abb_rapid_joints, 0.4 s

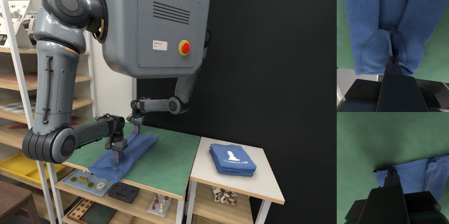R joints 7 0 -9 74 -7 -81 72, 456 -182 23, -1 0 -100, -83 -56 1, 2. L joints -15 18 -43 104 -12 -81 2, 207 66 35, 0 0 -100, -83 -56 0, 3. Torso joints 591. Base. Camera -512 340 571, 73 -60 -33, -62 -78 7
T_ROB_R: MoveAbsJ [7.1,0.1,-8.7,73.7,-7.4,-81.2,72.0], vmax, fine, tool0;
T_ROB_R: g_MoveTo 2.2;
T_ROB_L: MoveAbsJ [-15.4,17.6,-43.5,104.3,-11.6,-81.0,2.0], vmax, fine, tool0;
T_ROB_L: g_MoveTo 3.4;
Set_torso [591.0];
Set_base [0.0,0.0,0.0];

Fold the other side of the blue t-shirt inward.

T_ROB_R: MoveAbsJ [5.3,0.7,-8.4,76.0,-7.7,-81.1,71.5], vmax, fine, tool0;
T_ROB_R: g_MoveTo 0.5;
T_ROB_L: MoveAbsJ [-15.4,17.6,-43.4,104.3,-11.7,-81.0,2.0], vmax, fine, tool0;
T_ROB_L: g_MoveTo 4.9;
Set_base [-0.1,-0.1,0.0];
